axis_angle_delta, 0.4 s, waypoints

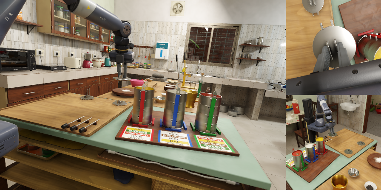R 536 -354 221, 26 -2 -97, -11 -99 -1, 19. Base. Camera -318 -499 316, 98 3 -22, 5 -99 9

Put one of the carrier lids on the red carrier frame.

position: -8.3 -11.9 3.1; rotation: -0.25 -0.11 0.96 1.9; gripper: 0.9
